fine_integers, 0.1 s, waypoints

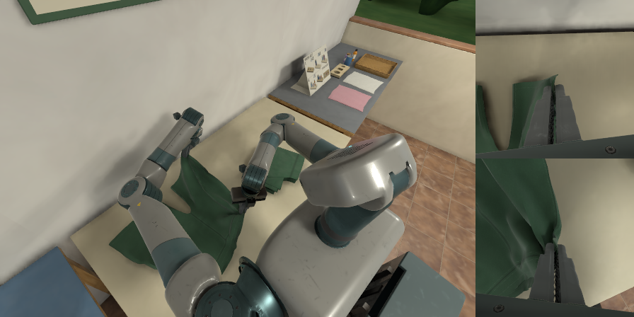R 349 -63 132, 10 3 -100, -47 -88 -7, 3. L 726 -17 184, 28 10 -96, 32 -95 0, 4. Base. Camera 58 263 955, 48 -45 -75, -64 -77 5
34909,-6329,13167,-29986,7503,-1336,325,72596,-1696,18387,-30179,-4912,-4530,429,0,0,0

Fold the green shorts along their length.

34891,-6396,13179,-30051,7448,-1352,0,72546,-1707,18433,-30247,-4907,-4578,601,1,-4,0
